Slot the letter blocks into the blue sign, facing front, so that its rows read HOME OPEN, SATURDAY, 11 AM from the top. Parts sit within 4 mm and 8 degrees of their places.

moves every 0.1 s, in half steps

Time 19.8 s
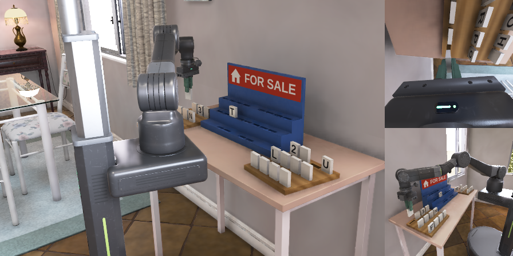C519 R492627745498600501432500427011e474550655

R515454467504414500500
R526462448504406500500
R536470433503402498500
R542478420502400496500
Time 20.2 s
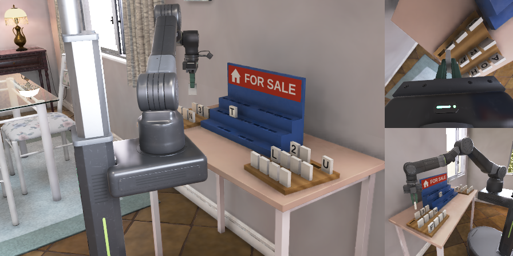C519 R497620735498600504488503401011e477531647

R548484411501400497500
R553490403501400497500
R556496397500400496500
R557498396500398496500
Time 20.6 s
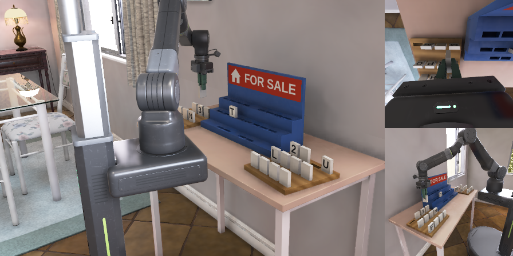C519 R510618711498600503568503427011e483513636

R557502396500398496500
R557504398500400496500
R554504402498400497500
R550506410498402497500
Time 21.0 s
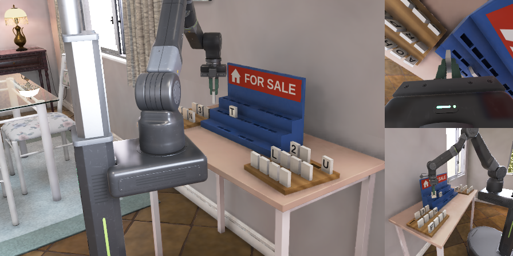C519 R522619689499600502600501494011e489503625

R544506420498406497500
R537506434498418497500
R528504450499434498500
R516502469499458498500
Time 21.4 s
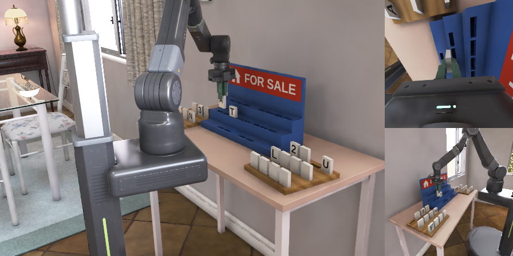C519 R529621677500600501589500546011e494498619

R507500484499480498500
hold
hold
R510510505
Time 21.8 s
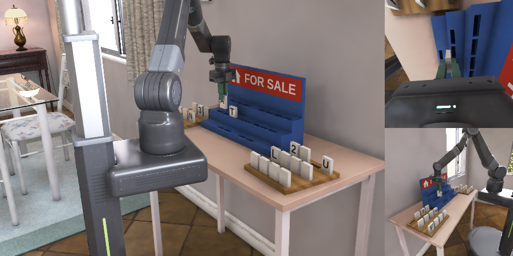C519 R530621675500600500585500553011e494498619

R521522511
R518526510
R509528504
R502526499
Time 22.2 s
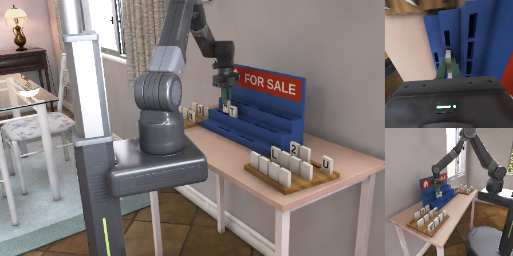C519 R534628677500600500585500553011e497502623

R501526497
R499520498
R499514498
R498506497
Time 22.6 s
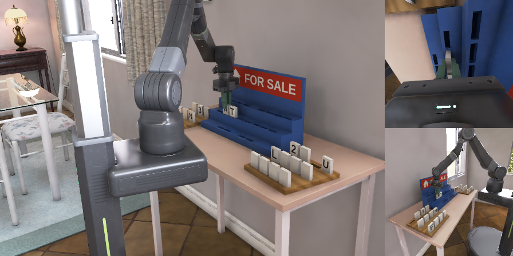C519 R534632677500600500585500553011e498505625

hold
R499500498
hold
R499500498500500500523
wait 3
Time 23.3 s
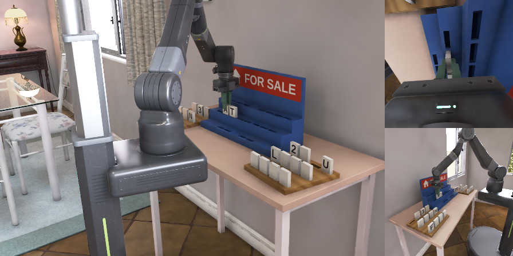C519 R534632677500600500585500553016e498505625

hold
hold
hold
hold
R501476497
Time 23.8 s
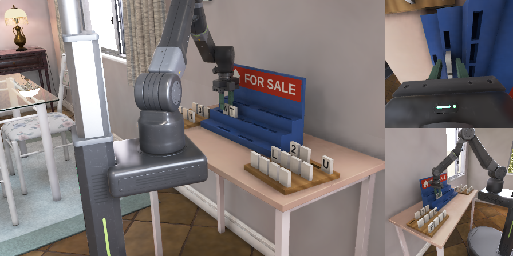C519 R533632677500600500585500553034e498505625

R497456499
R480454510
R459464525
R435478536
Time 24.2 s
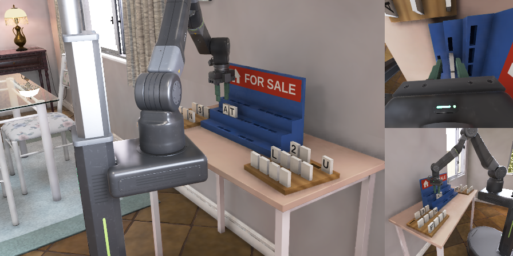C519 R528623682500600500585500553034e494501623

R419488541
R404498546
R393508548
R386516548
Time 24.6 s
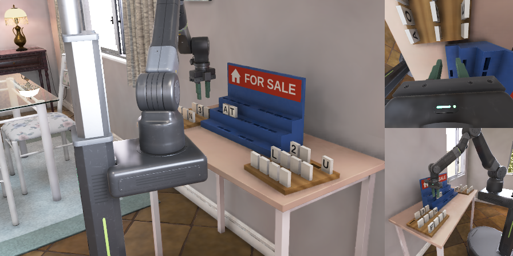C519 R506624692501600500585500553034e483503627

R383520547
R383522547
R385526546
R390526543
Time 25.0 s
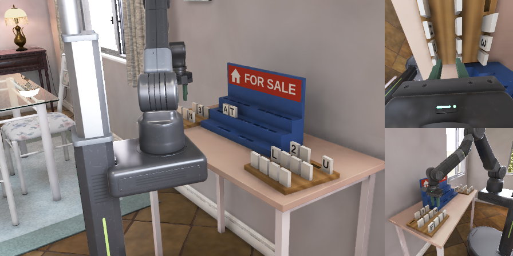C519 R480629704501600500585500553034e469509633

R400524539
R417522533
R435518524
R462510514
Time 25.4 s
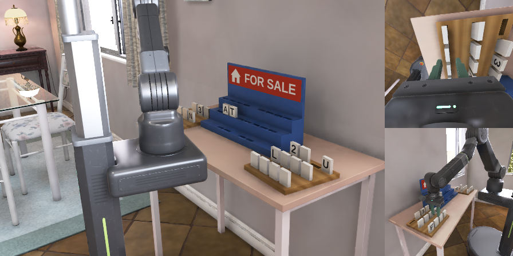C519 R464634710501600500585500553034e458517638

R484504505
R497500499
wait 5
R502500499
hold
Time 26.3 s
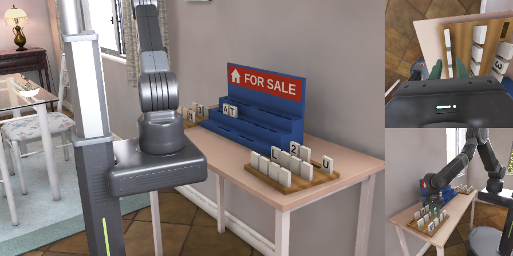C519 R462634711500600500585500553034e457518638

R503500498
hold
R502498499
R500500500
R502516499
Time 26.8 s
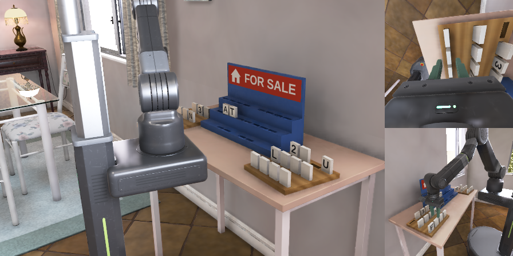C519 R462635711500600500585500553034e457518639

R503534498
R502542496
R501540497500500500466
R501526497
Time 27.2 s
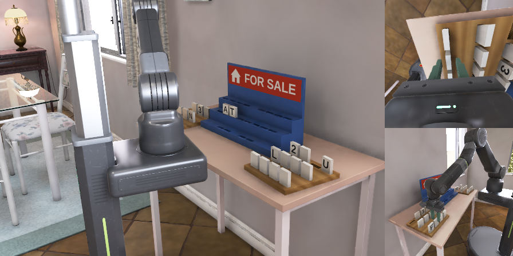C519 R463643711500600500585500553034e457523642

R502512499
hold
hold
hold
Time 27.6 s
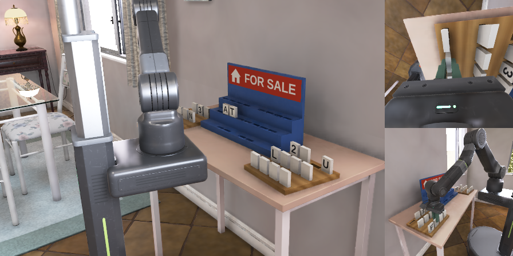C519 R463645711500600500585500553011e457524642

hold
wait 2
R499482498
R499462498
R501448497
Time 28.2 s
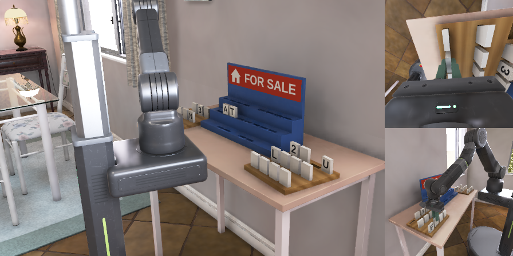C519 R462642711500600500585500553011e457521641

R503442498501504502500
R512442504503524501500
R522446510504548500500
R537450510504570500500
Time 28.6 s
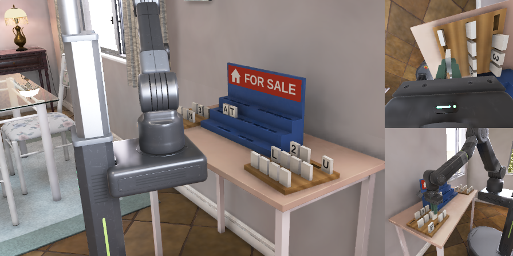C519 R464630712500600502591499542011e459515637

R550454504504586500500
R562458497506594499500
R570464491506598499500
R579468486507600500500
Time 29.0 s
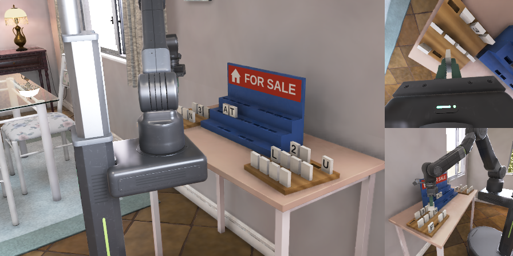C519 R478620712504600505594498467011e466509633

R584472480507600500500
R588474475509600499500
R590478474510600501500
R590480474512600500500
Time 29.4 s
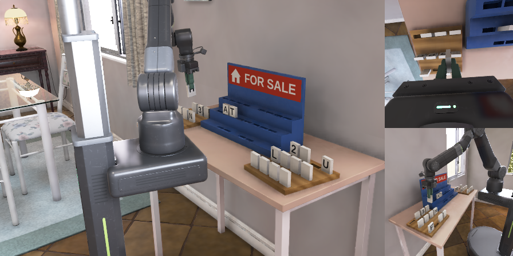C519 R497614707508599507545503411011e474504629

R589482473512600500500
R586484472513598501500
R582488472514598503500
R571490474514596503500
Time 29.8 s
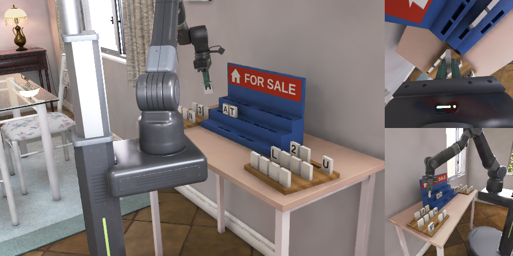C519 R514612702512599509480511403011e483501625

R563490477514592503500
R553494479514580503500
R542496483511564503500
R522496491507540503500
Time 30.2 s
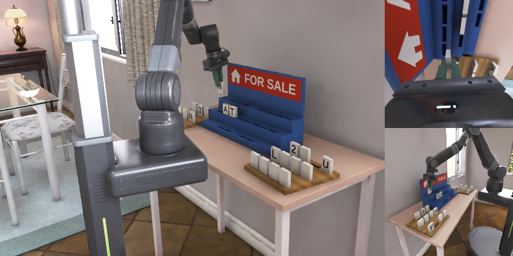C519 R529610697516598510422518440011e488500622

R508498495503518501500
R502498496502506499500
hold
R499498498500500500500
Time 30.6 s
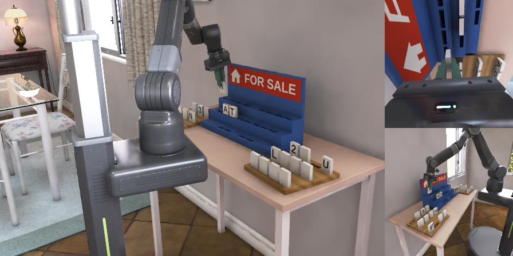C519 R530610697516598510417519448011e488499622

hold
R500500500
R510508505
R518520510501500502500
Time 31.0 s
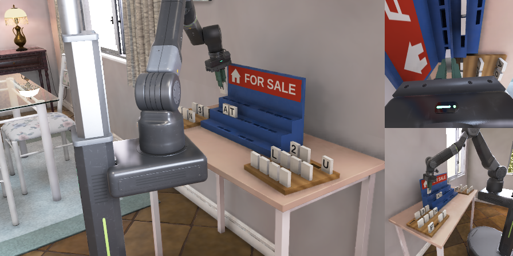C519 R531612698516598510417519447011e489501623

R517526508
R509526504
R503524501500500500500
R502520499498500501500
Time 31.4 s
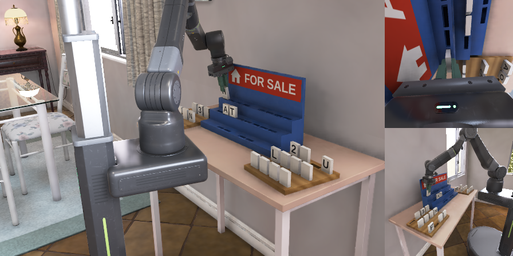C519 R533618699515598510417518447011e491504627

R501516497499500503500
R501512497499500503500
hold
hold
R499498498
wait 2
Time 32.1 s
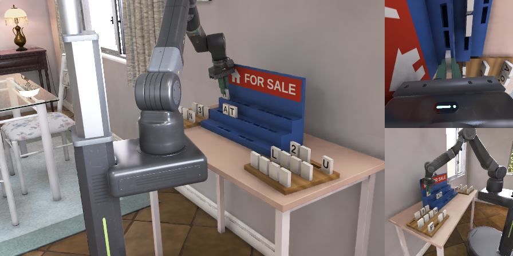C519 R534620699513599509417516447011e492506628

hold
hold
R496498498
hold
hold
R496498498500500500528
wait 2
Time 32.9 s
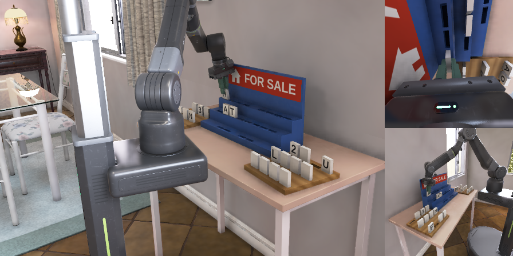C519 R534620699514599509417516447011e492506628

hold
hold
hold
R501498497
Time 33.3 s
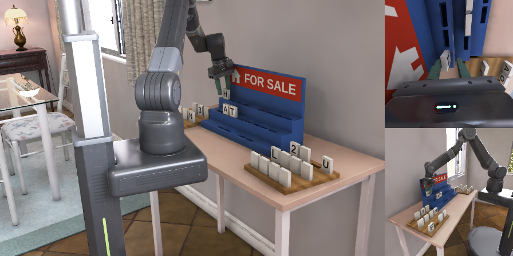C519 R533620699514599509417516447039e492506628

hold
hold
hold
R499494498500500500495
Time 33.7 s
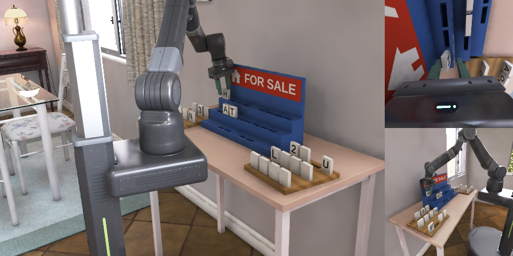C519 R533620699514599509417516447039e492506628

R499476498
R496460500
R481470514499500503500
R462492533498500504500
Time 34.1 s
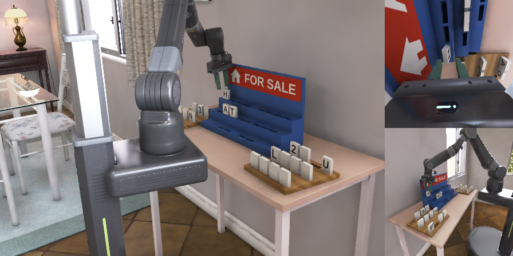C519 R532614701513599509416515447034e491505627

R446516553496500505500
R433528563495500508500
R426540567494500509500
R424546571495500508500
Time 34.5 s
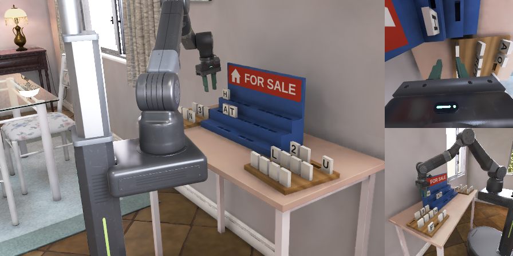C519 R516622717507600504416508447034e485515637

R424550571496500509500
R428550566496500509500
R439544557497500507500
R450536545497500507500
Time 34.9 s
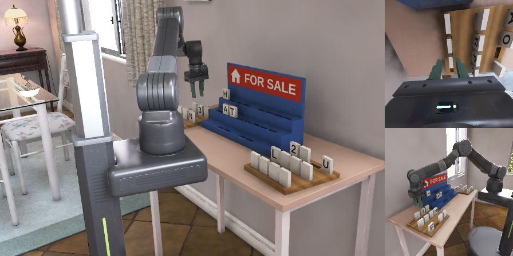C519 R501632731501600500415501447034e479533648

R469520526
R486508511
hold
hold
hold
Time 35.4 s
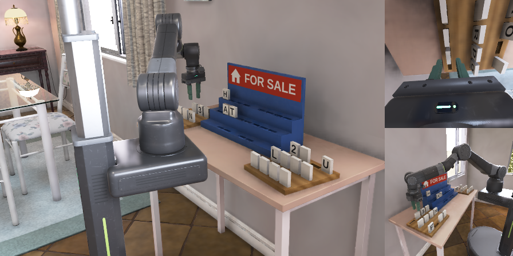C519 R498635734500600500415500447034e477539651

hold
R501518497
R501536497
R501542497
R501538497500500500466
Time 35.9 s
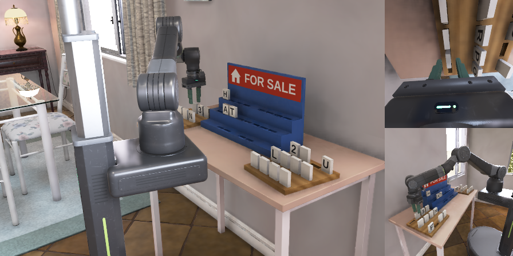C519 R499641734500600500415500447034e478543652

R501526497
R499512498
hold
R499500498
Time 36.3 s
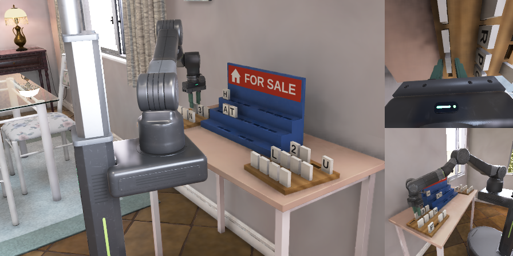C519 R499645734500600500415500447018e478545653

hold
hold
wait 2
R501480497
R501462497
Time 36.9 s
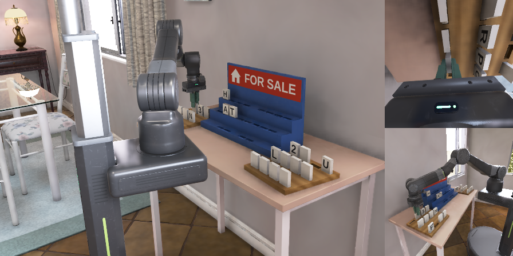C519 R499645734500600500415500447011e478544653

R501448497
R499442498500496500500
R496438498503476501500
R495438496504452500500
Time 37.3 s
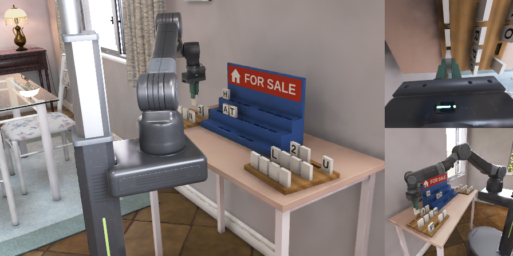C519 R499632734500600501420500440011e478537650

R501442483504430500500
R510448468503414498500
R523454450502406496500
R529460437503402493500
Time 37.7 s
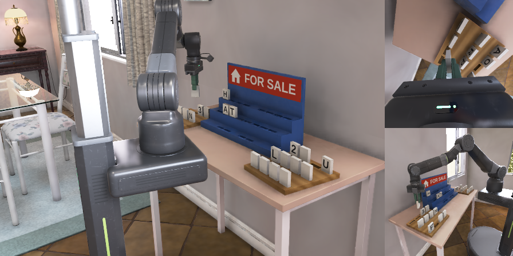C519 R501621728500600504470504405011e479524643

R537466427502400492500
R543472419499400491500
R552476413498400489500
R557478410497400488500
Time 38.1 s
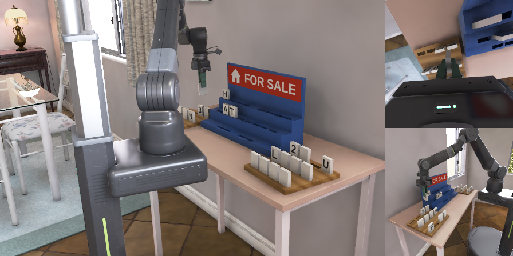C519 R510614710503600506545504411011e482508632

R560482408497400488500
R562486411496400486500
R567488418495400484500
R567490425492400484500
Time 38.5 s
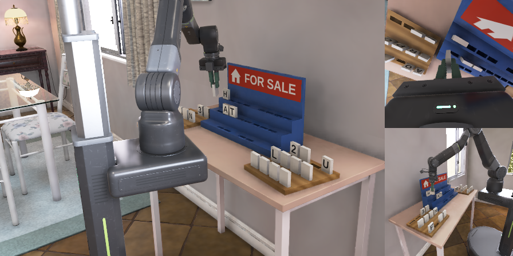C519 R524611691508599508594495467011e488497620

R566492433490402485500
R565494443490408485500
R558496457493420485500
R546496469494436487500
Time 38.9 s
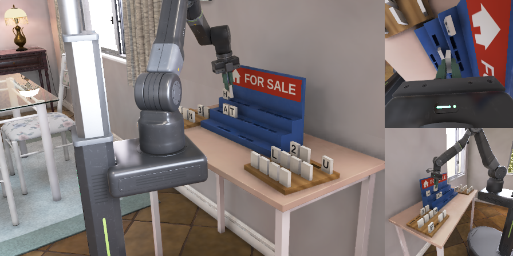C519 R538610679514599510592484535011e493493613

R529496479495460492500
R514498492497482495500
R502498496
R499498498500498500500
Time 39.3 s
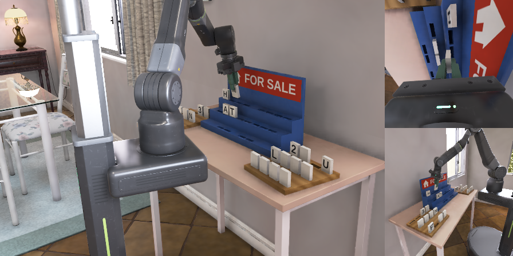C519 R543610676516598510583481552011e494493612

hold
hold
R511510503
R521522511
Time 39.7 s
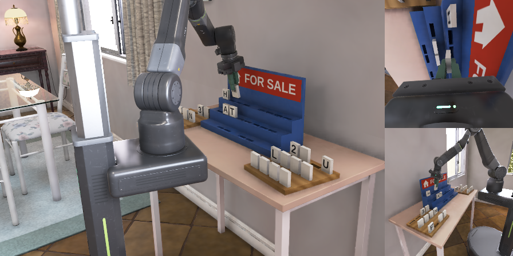C519 R544611677516598510583481553011e495493613

R518528510
R509526504
R503524498
R501520497501500502500
